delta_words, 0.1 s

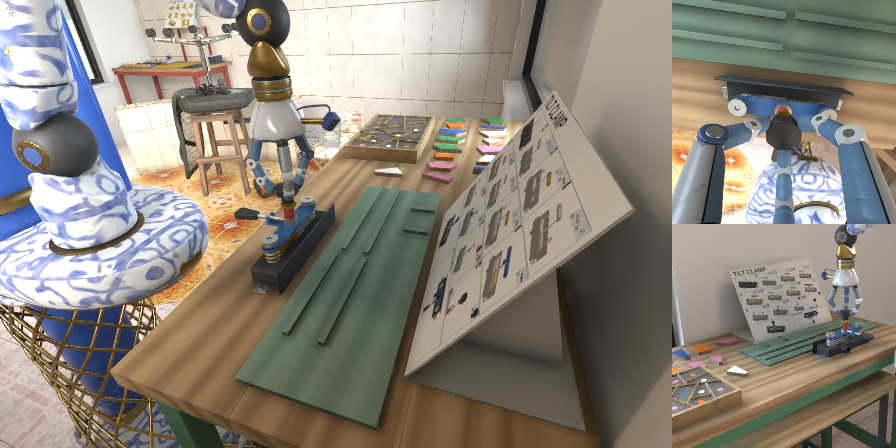R -103 258 560, -1 100 0, -70 -1 -71, 37, tips 0 -27 146, 23 13 146, -23 14 146. Base. Camera 1246, -3 52 85, 100 6 0

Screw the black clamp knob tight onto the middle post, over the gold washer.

R near 1 cw 25 close 15t500504499i493496497m506496498 B500500500
